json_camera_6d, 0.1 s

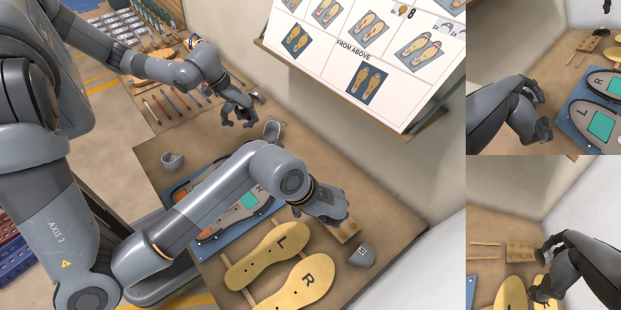R 191 132 555, 6 60 80, 100 1 -8, 46, tips 17 4 122, 27 89 124, 6 44 75, -13 40 66. L 16 -89 764, -7 76 65, -99 3 -14, 14, tips 17 -25 108, 26 -67 109, 6 -44 75, -13 -40 67. Base. Camera 1529, -6 -60 -79
{"right": {"position": [0.191, 0.132, 0.555], "rotation": [0.061, -0.799, 0.598, 0.996, 0.014, -0.084], "gripper": 0.046, "thumb": [0.017, 0.004, 0.122], "index": [0.027, 0.089, 0.124], "middle": [0.006, 0.044, 0.075], "ring": [-0.013, 0.040, 0.066]}, "left": {"position": [0.016, -0.089, 0.764], "rotation": [0.131, 0.649, -0.750, -0.989, 0.033, -0.145], "gripper": 0.014, "thumb": [0.017, -0.025, 0.108], "index": [0.026, -0.067, 0.109], "middle": [0.006, -0.044, 0.075], "ring": [-0.013, -0.040, 0.067]}, "base": [0.000, 0.000, 0.000]}

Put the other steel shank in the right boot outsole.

{"right": {"position": [0.191, 0.134, 0.556], "rotation": [0.061, -0.799, 0.598, 0.996, 0.014, -0.084], "gripper": 0.046, "thumb": [0.016, 0.004, 0.122], "index": [0.028, 0.089, 0.123], "middle": [0.006, 0.044, 0.075], "ring": [-0.013, 0.040, 0.066]}, "left": {"position": [0.016, -0.087, 0.766], "rotation": [0.129, 0.650, -0.749, -0.989, 0.032, -0.143], "gripper": 0.014, "thumb": [0.017, -0.025, 0.108], "index": [0.026, -0.067, 0.109], "middle": [0.006, -0.044, 0.075], "ring": [-0.013, -0.040, 0.067]}, "base": [0.000, 0.000, 0.000]}
